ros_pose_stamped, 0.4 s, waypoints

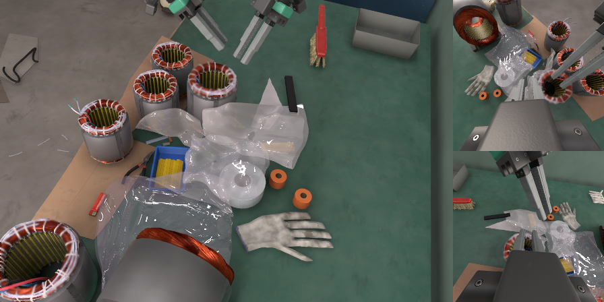R 111 15 286, 13 68 -72, 98 -18 0, 14. L 156 69 287, 41 -43 -81, -72 -70 0, 15. Base. Camera 864 55 832, -62 0 -78, -8 99 6
right_pose: {position: {x: 0.1109, y: 0.0147, z: 0.2859}, orientation: {x: -0.713, y: -0.593, z: -0.287, w: 0.238}}
right_gripper: {position: 0.0142}
left_pose: {position: {x: 0.1559, y: 0.0691, z: 0.2869}, orientation: {x: 0.876, y: -0.369, z: 0.285, w: 0.123}}
left_gripper: {position: 0.0148}
base: {forward: 0.0000, left: 0.0000, turn_left: 0.000}

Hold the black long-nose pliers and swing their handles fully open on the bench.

right_pose: {position: {x: 0.1118, y: 0.0144, z: 0.2864}, orientation: {x: -0.713, y: -0.594, z: -0.287, w: 0.238}}
left_pose: {position: {x: 0.1566, y: 0.0683, z: 0.2868}, orientation: {x: 0.876, y: -0.369, z: 0.285, w: 0.122}}
base: {forward: 0.0294, left: -0.0876, turn_left: 0.221}
